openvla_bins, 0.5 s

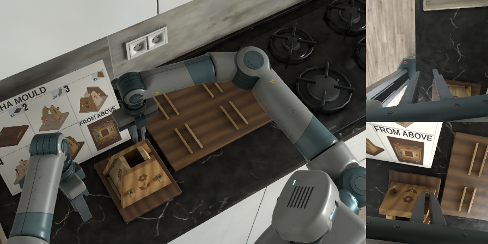R -140 50 1527, -1 54 84, 85 -43 29, 11. L -269 238 1300, 14 68 72, -64 -49 59, 33. Base. Camera 1430, 1 -54 -84

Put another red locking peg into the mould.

128 136 139 128 128 128 0 128 128 128 128 128 128 65 128 128 128
